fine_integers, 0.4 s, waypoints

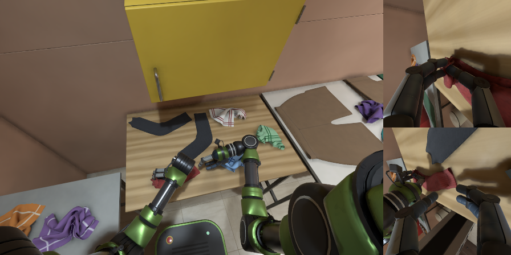R 411 -123 849, -6 67 -74, 6 -74 -67, 34, tips 0 -26 145, 12 25 147, -12 25 146. L 402 118 811, 19 80 -57, -13 -56 -82, 0, tips 0 6 141, 12 -7 145, -12 -7 144. Base. Head -9 54. Camera 104 -12 1622, 57 -9 -81, -15 -99 0
41137,-12327,84911,-24081,-994,403,3404,0,-2598,14539,1151,2513,14666,-1152,2517,14640,40223,11830,81080,-21714,2559,-1335,0,0,589,14119,1151,-742,14476,-1151,-724,14448,0,0,0,-1517,9508

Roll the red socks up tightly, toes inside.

41136,-12307,84900,-24095,-997,425,3410,0,-2605,14534,1151,2596,14654,-1151,2552,14628,40144,11551,81285,-21708,2566,-1336,0,0,-1681,12686,1151,1382,13346,-1152,1252,13331,20,0,0,-1517,9495
